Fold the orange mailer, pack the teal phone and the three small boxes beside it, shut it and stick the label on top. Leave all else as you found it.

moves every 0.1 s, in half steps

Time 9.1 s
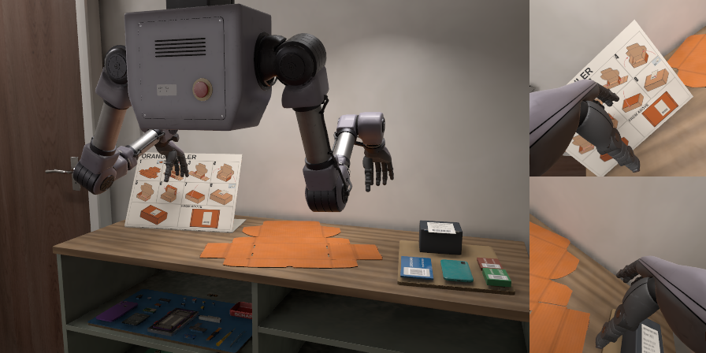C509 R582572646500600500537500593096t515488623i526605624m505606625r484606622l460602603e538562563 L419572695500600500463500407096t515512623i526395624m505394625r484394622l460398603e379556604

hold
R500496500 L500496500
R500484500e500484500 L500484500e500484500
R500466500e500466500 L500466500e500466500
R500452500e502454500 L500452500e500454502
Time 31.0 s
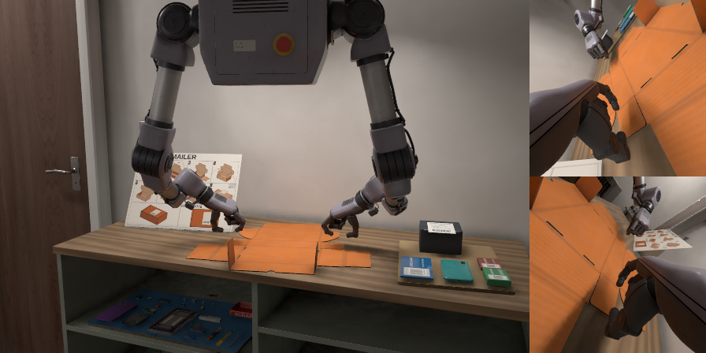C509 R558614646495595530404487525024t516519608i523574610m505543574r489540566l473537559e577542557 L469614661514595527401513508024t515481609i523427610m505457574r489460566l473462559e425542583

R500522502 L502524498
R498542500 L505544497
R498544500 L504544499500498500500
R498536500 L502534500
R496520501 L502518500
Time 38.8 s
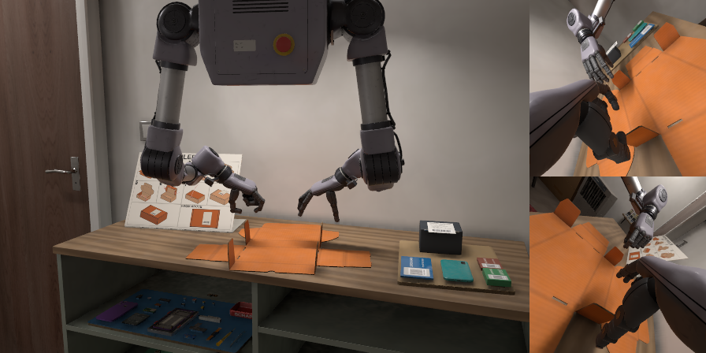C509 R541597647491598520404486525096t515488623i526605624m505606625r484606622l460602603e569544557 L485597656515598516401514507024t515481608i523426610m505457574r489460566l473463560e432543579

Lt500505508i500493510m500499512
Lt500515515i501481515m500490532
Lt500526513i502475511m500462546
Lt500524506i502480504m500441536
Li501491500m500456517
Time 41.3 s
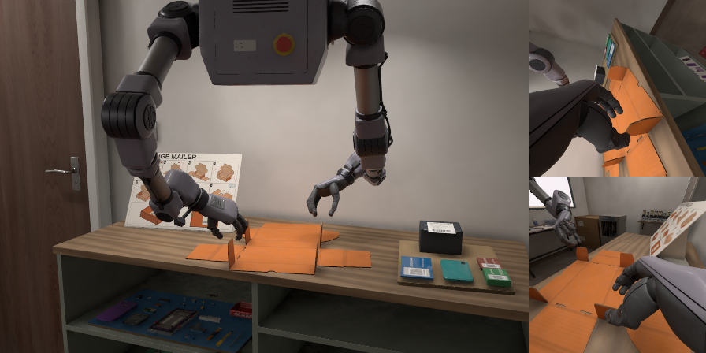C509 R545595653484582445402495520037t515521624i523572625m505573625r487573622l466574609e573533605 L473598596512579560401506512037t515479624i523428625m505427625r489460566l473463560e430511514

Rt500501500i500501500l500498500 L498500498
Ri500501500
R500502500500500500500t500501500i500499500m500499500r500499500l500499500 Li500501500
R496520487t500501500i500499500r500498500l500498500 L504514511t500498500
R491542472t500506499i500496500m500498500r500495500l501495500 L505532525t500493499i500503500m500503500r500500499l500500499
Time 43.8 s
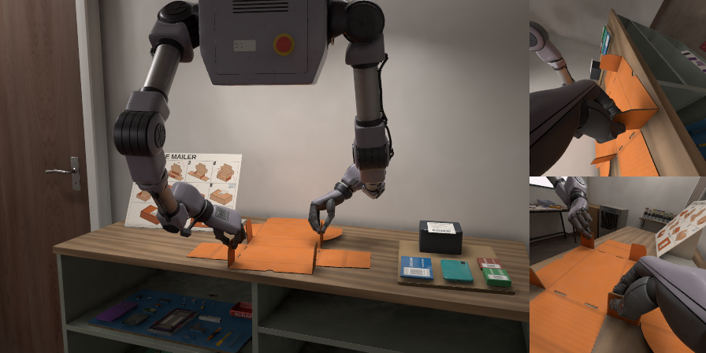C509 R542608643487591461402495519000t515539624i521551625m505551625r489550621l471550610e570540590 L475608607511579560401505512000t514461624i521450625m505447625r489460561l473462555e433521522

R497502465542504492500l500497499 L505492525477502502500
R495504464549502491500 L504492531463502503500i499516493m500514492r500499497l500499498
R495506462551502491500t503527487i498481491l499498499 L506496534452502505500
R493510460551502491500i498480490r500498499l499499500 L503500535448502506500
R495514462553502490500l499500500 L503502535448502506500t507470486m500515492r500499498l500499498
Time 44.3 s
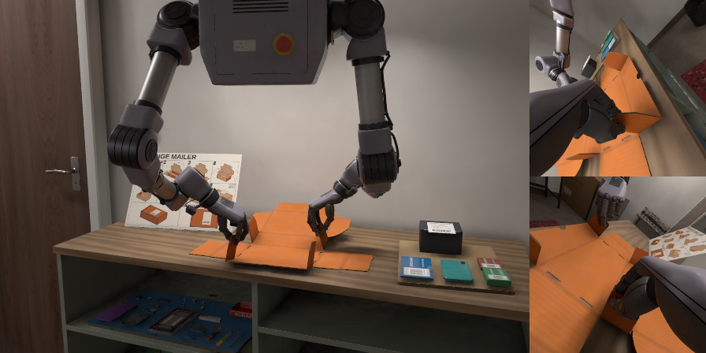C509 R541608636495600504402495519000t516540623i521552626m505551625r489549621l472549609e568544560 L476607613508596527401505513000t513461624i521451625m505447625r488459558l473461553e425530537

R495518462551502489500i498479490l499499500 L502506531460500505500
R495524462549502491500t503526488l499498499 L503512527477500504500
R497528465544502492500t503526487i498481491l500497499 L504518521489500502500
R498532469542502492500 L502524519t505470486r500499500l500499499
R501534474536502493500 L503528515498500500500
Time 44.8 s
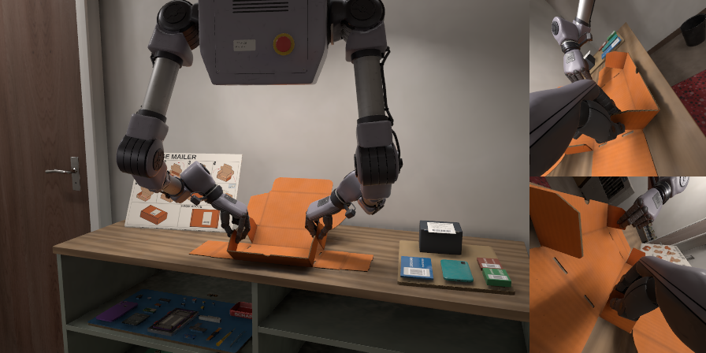C509 R539610631503590544402494519000t515541622i521553626m505552625r489551621l471551610e563540536 L477608620506599512401505512000t512461624i521450625m505447625r488458556l472460551e426536549

R503536476528502493500 L504530513
R503538482517502495500 L502530509
R502538488 L500532508
R503538493 L501532506
R505536497 L501532504
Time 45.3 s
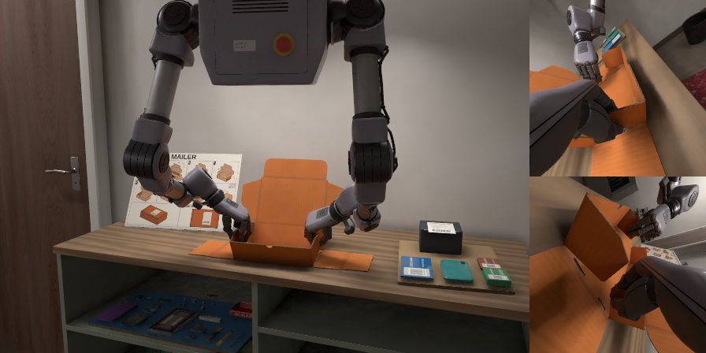C509 R539615626506584553402495519000t515543621i521555627m505553625r489551621l471550610e558538529 L478612624507599512401505512000t510460623i521450625m505447625r488457556l472460550e428539554

R504532499 L498528500
R502528498 L498526498
R502520498 L497522495
R504514501
hold
hold
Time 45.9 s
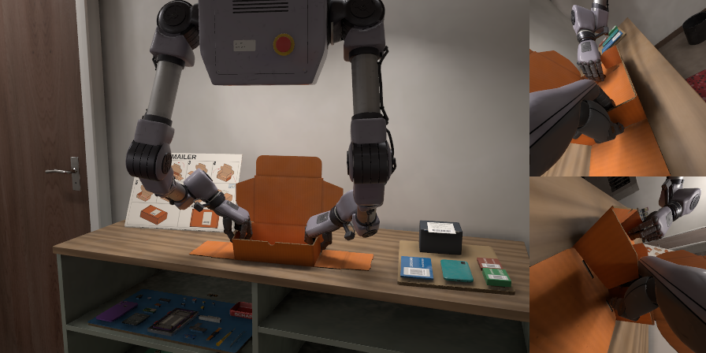C509 R539618626505584554402494519000t516543621i521555627m505553625r489550621l472549609e557538530 L478614625507599511401505511000t511460623i521449626m505447625r488457556l472460550e429539556

R506512491509514498500
R510514481520526494500
R508514479524522492500 L498518489
R508514481522512492500t503523489i498480491m500490495r500494497l501494498
R507516487520506492500 L502512488
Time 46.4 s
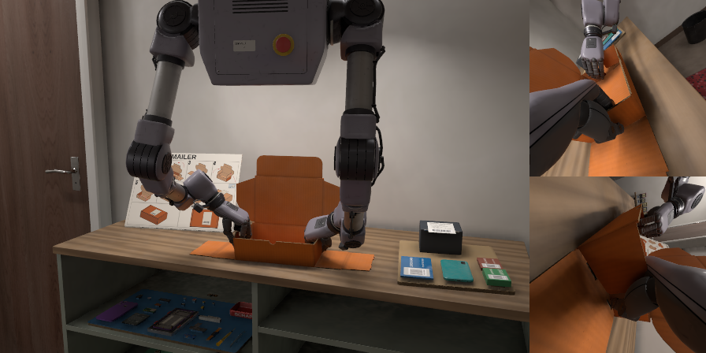C509 R540618624515574565405493530000t515542622i521554626m505554626r489553622l471553611e549535525 L478615626506599511401505512000t511460623i521449626m505448625r488457556l472460550e429540557

R506518489518504491500 L500508488
R506518489518502493500 L500506488
R504520489518502493500 L500502488t506478490i499513494m500510494
R504522489 Lt502492497i500505498m500504498
Lt500501500i500499500m500499500
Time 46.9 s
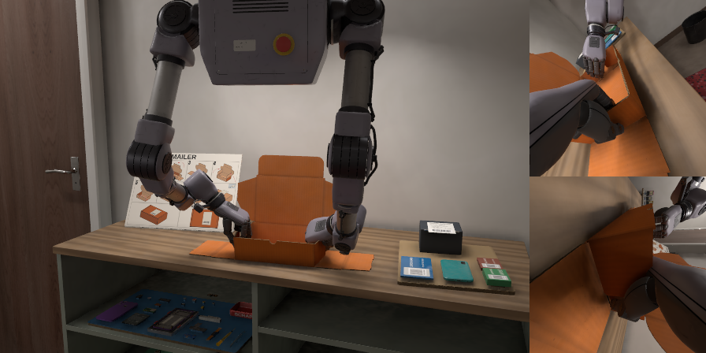C509 R541617624522566572405499530000t515540622i521552626m505553626r489554623l471553611e546534524 L478615625506599512401505512000t511461623i521449626m505448625r488457556l472460550e429539556

R490526490509502508500
Rt504529487i499484493r500494498l501494498 Li500499500m500499500
Lt501500500i500499500m500499500
Lt500502500i500497500m500497500
Lt502506500i501492500m500493500r500502503l500501503
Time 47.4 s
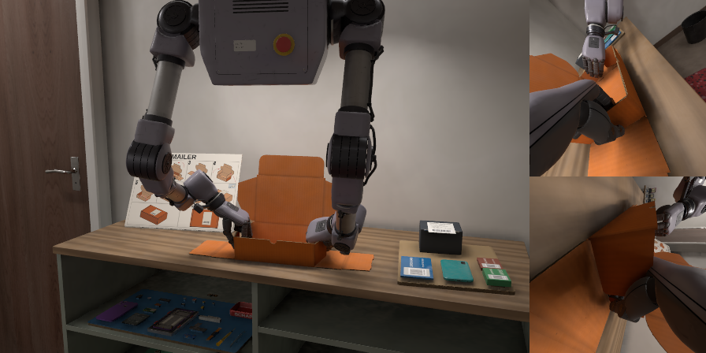C509 R542617625524565572405500531000t514537624i520548625m505551625r489553622l471551610e545534524 L478615625506599512401505512003t511464624i521446626m505445625r488457556l472460550e429539556

Lt504511500i501489500m500490500r500503505l501502505
L499502494t503511500i501488500m500490500r500502509l501503506
Lt502506500m500493500r500501508l500501505
Lt501501500r500500506l500500504
Lr500500507
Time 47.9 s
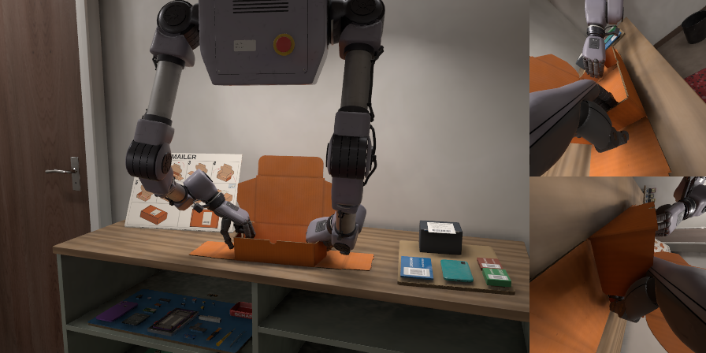C509 R542618625524565572405500531000t514536624i520548624m505551625r489552622l471551610e545534524 L478614625506599512401505512027t514475624i522432626m505433625r489460564l473462558e429539556

Lr500499507
hold
hold
hold
hold
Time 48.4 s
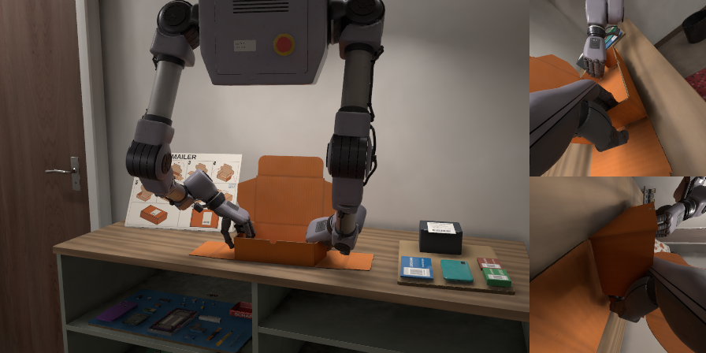C509 R542618625523565572405500531000t513536624i520547624m505550624r489552622l471551610e545534524 L478614625507599512401505512026t515474624i522432626m505433625r489459569l473462559e429539556

L500476498500506500500
L501442506500512500500r500500501
L499416516500516498500r500501499
L490408522503516496500r500501496
L462426527503512493500
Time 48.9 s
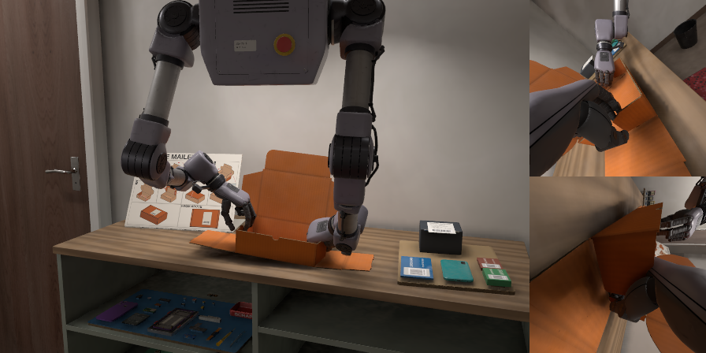C509 R543618624522565572404500530000t514536624i520548625m505550624r489551622l472548609e546534524 L478598629509599513403506522026t515474624i522432626m505433625r489460569l473462559e424539558

L442452528504504491500r500500497
L452476519502500492500
L481494504501500496500
hold
hold
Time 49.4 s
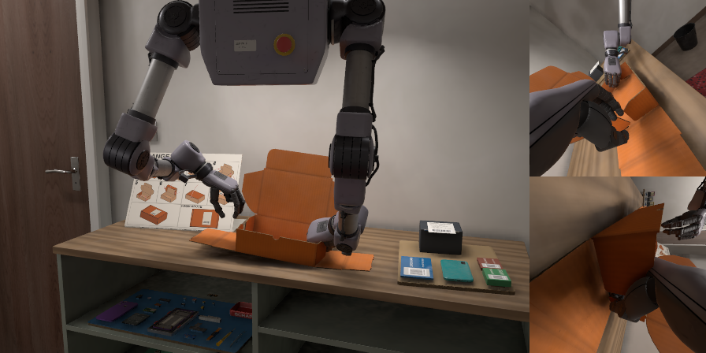C509 R543618624522565572404500529000t514536624i521548625m505550624r489550622l472547609e546534524 L470592633514598515403510524026t515474624i522432626m505433625r489460566l473462559e413536563

hold
hold
L494502497
L493502495
hold
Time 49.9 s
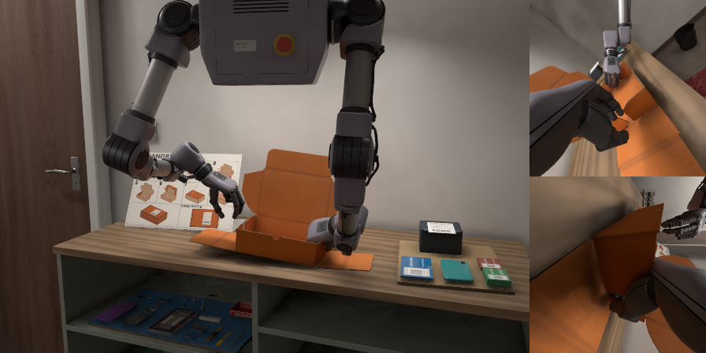C509 R542618624522565573404500529000t514536624i521548625m505550624r489550622l472547609e546534524 L470592632514598515403510524026t515474624i522432626m505433625r489460566l473462559e413536562

hold
hold
Li500499500
Lt500508502i501491502m500495501r500501504l500501501
Lt500521502i502477502m500482502r500499523l501503513
Lt500530500i503472500m500475502r499475549l499492536
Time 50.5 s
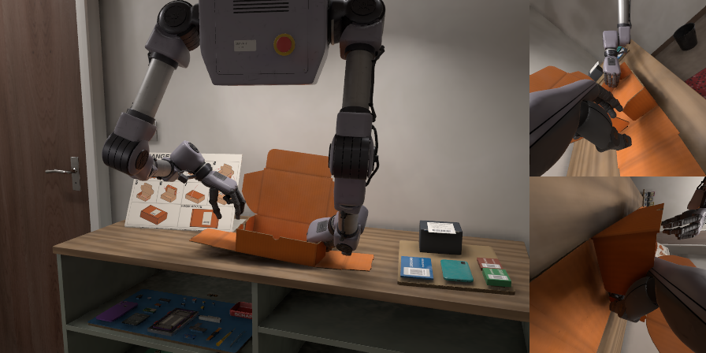C509 R542618624522565573404500529000t514536624i521548625m505550624r489550622l472547609e546534524 L470592633514598515403510524044t515483626i523421628m505426627r489462574l473464563e413536562

Lt501529497i502476497m500473500r496448550l493461547
Li502485497m500480499r495438528l488441531
Lt500509498i501492498m500486498r497463506l489447506
Lm500493498r498483498
Lr499492499l498489495
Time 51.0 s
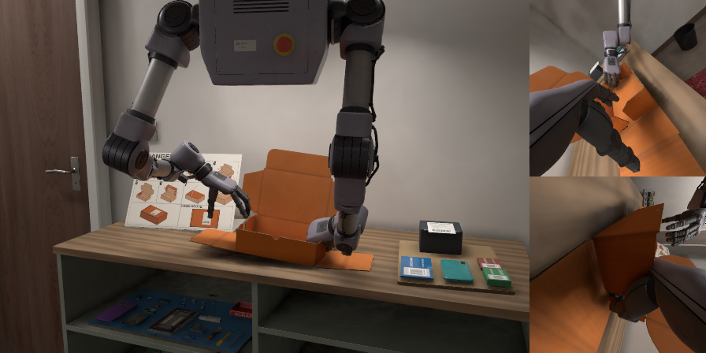C509 R542618624522565573404500529000t514536624i521548625m505550624r489550622l472547609e546534524 L470592633514598515403510524096t515512623i526395624m505394625r484398622l461401605e413536562

hold
hold
L466504518501500494500t500495501i500503501m500501500r500501500l500501501
L434508538504498489500t500491501i499507501m500505500r500505500l501504502
R481522490 L411514552507498485500t500489501i499510501m500508500r501508500l501506503
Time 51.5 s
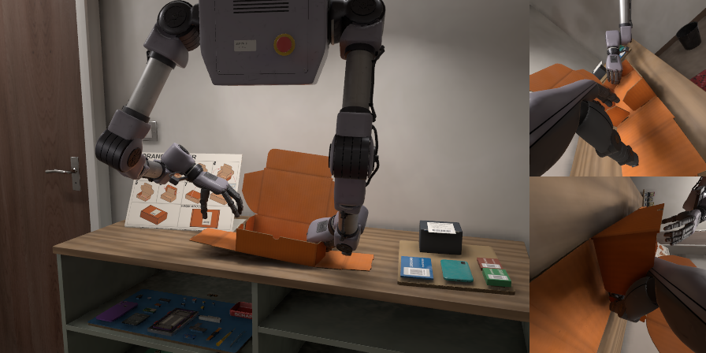C509 R542618624522565573404499529000t514536624i521548625m505550624r489550621l472547609e546534524 L461593638520597517404516524091t515505624i525400626m505397625r484397622l461401605e408534565

L411526552509498485500t500489500i499510500m500510500r501509500l501507503
L430548548506498491500t500490500i499510500m500511500r501510500l502507503
L457562534503500496500t500490500i499510500m500511500r501510500l502508503
L482544517i499509500m500511500r501510500l502508502
Lt500495500i500504500m500505500r500504500l502507501
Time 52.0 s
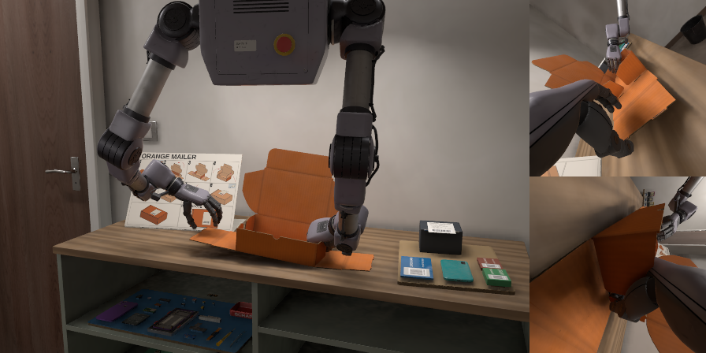C509 R543618624522565572404499529000t514536624i521548625m505550624r489550621l472547609e546534524 L449604648527594520405522524060t515491624i524416626m505414625r486413622l464414610e406534576

L494504497i500503500m500505500r500504500l501505500
Lt500496500i500501500m500501500r500504500
Lt500492500i500504500m500501500
L499502496t500501500i500500499r500501500
L504514491t500503500m500502500r500501500
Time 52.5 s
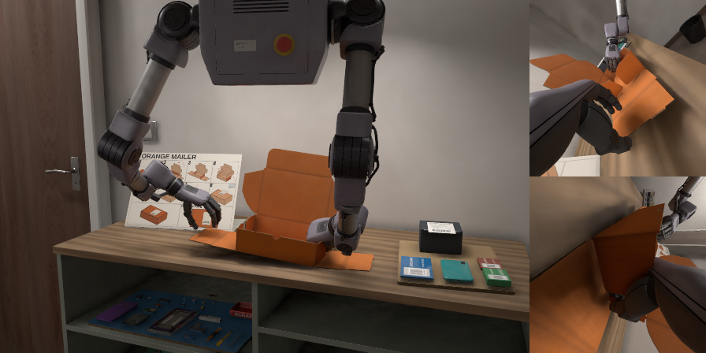C509 R542618624522565572404499529000t514536624i521548625m505550624r489550621l472547609e546534524 L449604648526594520405521524054t515486624i524419625m505416625r486417622l465418609e406534576

L509526485i500499500
L507532487
L503530493
L509520496
L518502493
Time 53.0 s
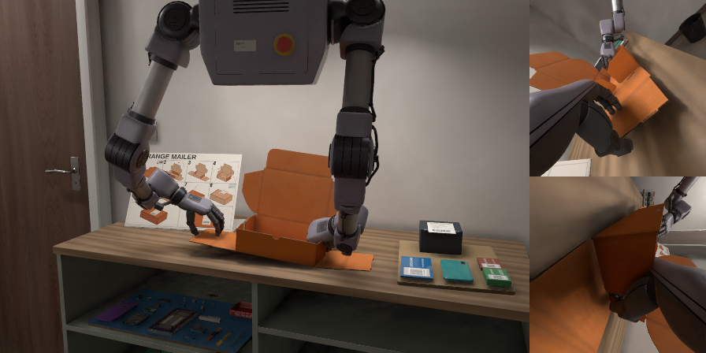C509 R542618624522565572404499529000t514536624i521548625m505550624r489550621l472547609e546534524 L452611646526595520405521524056t515489624i524418625m505418625r486418622l465418609e410536576

L520474490
L518448489
L522438490499500496500t500499500
L529440489498500491500t500498500i500499500
L538444485498500491500t500497500
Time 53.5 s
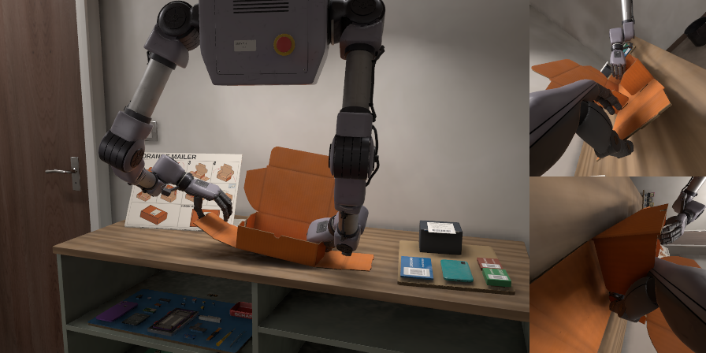C509 R542618624521566573404499529000t514536624i521549625m505550624r489549621l472547608e546535524 L459598644528594520406523524058t515491624i524418625m505418625r486418622l465418609e408535571

L546448482498500491500t500496500
L555454480498500489500
L559462481498500489500t501495500
L561468481498500489500
L548476485496500489500
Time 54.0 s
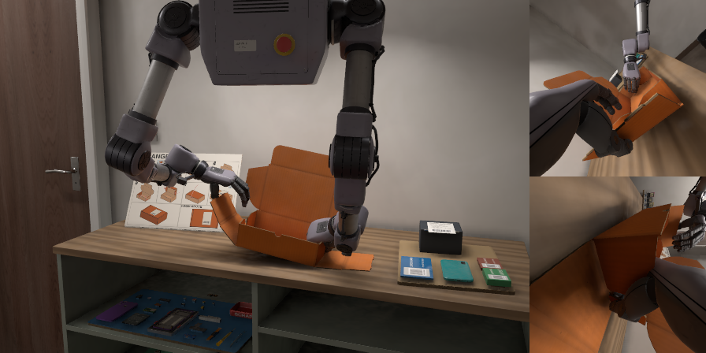C509 R542618624521566572404499529000t514536624i521549625m505549624r489549621l472547608e546535524 L475586639537591518408532523056t515489624i524418625m505418625r486418622l465418609e413537566

Rr500497499l500501500 L492498498496500491500
L428520517498500491500t501497500
L393534526t501497501
L391536528
L391532528t500501500
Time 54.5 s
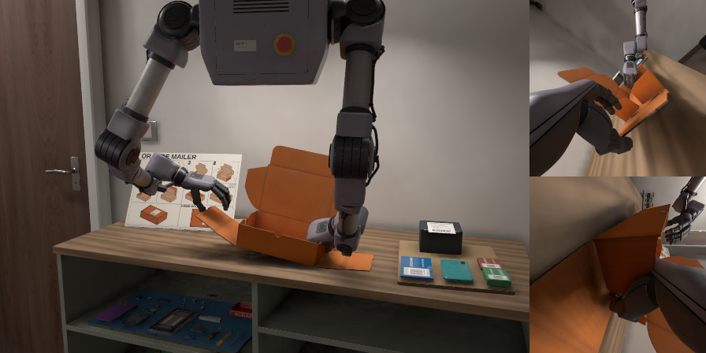C509 R542618624521566572404499529000t514536624i521549625m505549624r489548621l472548608e546535524 L456592645542589516410538522053t516486625i524418625m505418625r486418622l465418609e405533572

L395526527t499502500
L404524524
L421520519
L451512511t500501500
hold
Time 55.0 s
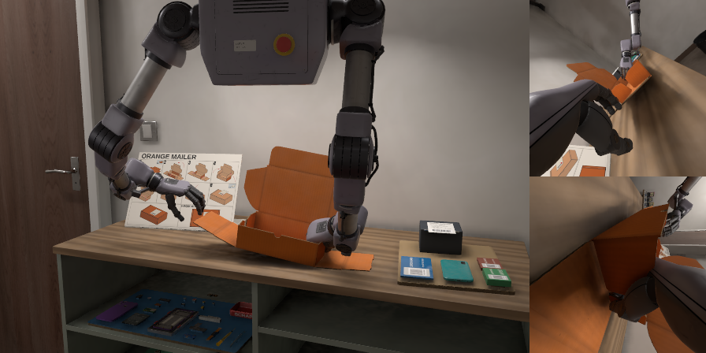C509 R542618624521566572404499529000t514536624i521549625m505549624r489548621l472548608e546535524 L438596650542589517410538522055t515488625i524418625m505418625r486418622l465418609e399530580

hold
hold
L508506489
L522510482
R487520491507506505500 L532510480
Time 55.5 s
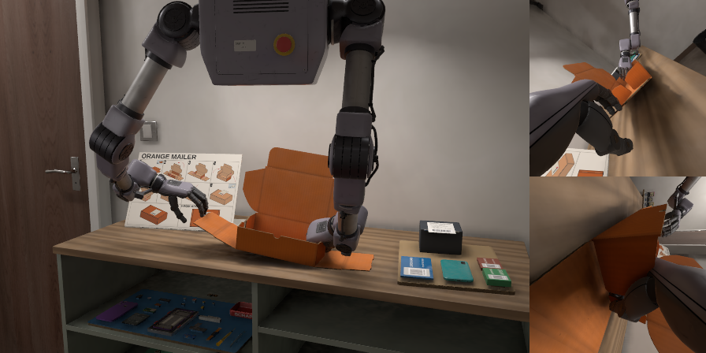C509 R542618624522566572404499529000t514536624i521549625m505549624r489549621l472548608e546535524 L441597648541590517410537522053t515488625i523422625m505418625r486418622l465418609e400531579

R485520491506504503500 L538504483
R488522490506504501500 L548490483i501494500
R492522490506502501500 L552476482i501493500
R490522490504500503500 L554470482i501492500
R492522488504500503500 L557472480i501492501
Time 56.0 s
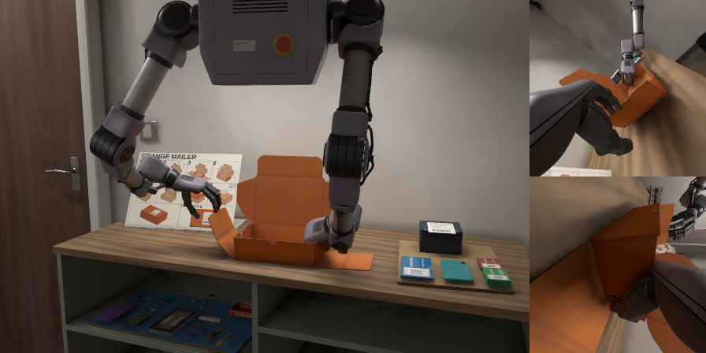C509 R541618625527565571405505531000t513536624i520548625m505550624r489550622l472549609e544534524 L451593645541590517410537522054t515489625i524420625m505418625r486418622l465418609e402532573

R492522488506500501500 L557476480
R490522490506500501500 L552480482
L531490488i500499500
L511498494i500501500
L500500498
